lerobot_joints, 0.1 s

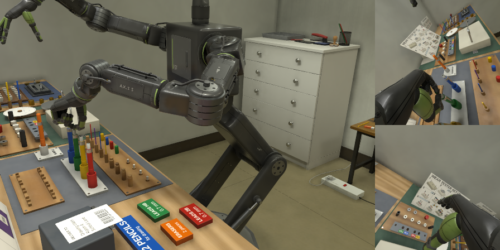R joints 106 37 -72 74 -107 90 -146, 606 -232 356, 0 0 -100, 100 0 0, 96, tips 15 -12 123, 21 106 124, 4 106 125, -13 107 122, -28 104 102. L joints 72 50 -68 103 83 -57 -3, 518 136 131, 5 -9 -99, -62 78 -10, 0, tips 18 -36 107, 19 -51 108, 7 -44 70, -10 -41 62, -21 -40 56. Torso joints 377. Base. Camera 629 1128 505, -41 -84 -36, -90 44 0
{"right_j1.pos": 105.8, "right_j2.pos": 37.2, "right_j3.pos": -71.8, "right_j4.pos": 74.0, "right_j5.pos": -107.5, "right_j6.pos": 90.0, "right_j7.pos": -145.9, "right_grip.pos": 100, "right_thumb_x.pos": 14.9, "right_thumb_y.pos": -12.0, "right_thumb_z.pos": 123.1, "right_index_x.pos": 21.1, "right_index_y.pos": 105.6, "right_index_z.pos": 124.2, "right_middle_x.pos": 3.9, "right_middle_y.pos": 106.3, "right_middle_z.pos": 125.3, "right_ring_x.pos": -12.6, "right_ring_y.pos": 106.7, "right_ring_z.pos": 121.6, "right_little_x.pos": -28.2, "right_little_y.pos": 104.3, "right_little_z.pos": 102.2, "left_j1.pos": 72.2, "left_j2.pos": 50.1, "left_j3.pos": -68.2, "left_j4.pos": 102.7, "left_j5.pos": 82.8, "left_j6.pos": -57.3, "left_j7.pos": -2.5, "left_grip.pos": 0, "left_thumb_x.pos": 17.7, "left_thumb_y.pos": -36.1, "left_thumb_z.pos": 107.0, "left_index_x.pos": 19.1, "left_index_y.pos": -51.5, "left_index_z.pos": 108.4, "left_middle_x.pos": 6.6, "left_middle_y.pos": -43.7, "left_middle_z.pos": 70.1, "left_ring_x.pos": -9.9, "left_ring_y.pos": -41.0, "left_ring_z.pos": 62.3, "left_little_x.pos": -21.4, "left_little_y.pos": -40.1, "left_little_z.pos": 56.5, "t1.pos": 377.1, "forward.pos": 0.0, "left.pos": 0.0, "turn_left.pos": 0.0}

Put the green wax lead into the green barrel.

{"right_j1.pos": 105.8, "right_j2.pos": 37.2, "right_j3.pos": -71.8, "right_j4.pos": 74.0, "right_j5.pos": -107.5, "right_j6.pos": 90.0, "right_j7.pos": -145.9, "right_grip.pos": 100, "right_thumb_x.pos": 14.9, "right_thumb_y.pos": -12.0, "right_thumb_z.pos": 123.1, "right_index_x.pos": 21.1, "right_index_y.pos": 105.6, "right_index_z.pos": 124.2, "right_middle_x.pos": 3.9, "right_middle_y.pos": 106.3, "right_middle_z.pos": 125.3, "right_ring_x.pos": -12.6, "right_ring_y.pos": 106.7, "right_ring_z.pos": 121.6, "right_little_x.pos": -28.2, "right_little_y.pos": 104.3, "right_little_z.pos": 102.2, "left_j1.pos": 73.2, "left_j2.pos": 49.8, "left_j3.pos": -67.8, "left_j4.pos": 103.2, "left_j5.pos": 83.0, "left_j6.pos": -58.5, "left_j7.pos": -1.5, "left_grip.pos": 0, "left_thumb_x.pos": 17.7, "left_thumb_y.pos": -33.1, "left_thumb_z.pos": 107.0, "left_index_x.pos": 19.1, "left_index_y.pos": -54.5, "left_index_z.pos": 108.4, "left_middle_x.pos": 6.6, "left_middle_y.pos": -43.7, "left_middle_z.pos": 70.0, "left_ring_x.pos": -9.9, "left_ring_y.pos": -41.0, "left_ring_z.pos": 62.1, "left_little_x.pos": -21.1, "left_little_y.pos": -40.1, "left_little_z.pos": 56.4, "t1.pos": 377.1, "forward.pos": 0.0, "left.pos": -0.1, "turn_left.pos": 0.0}
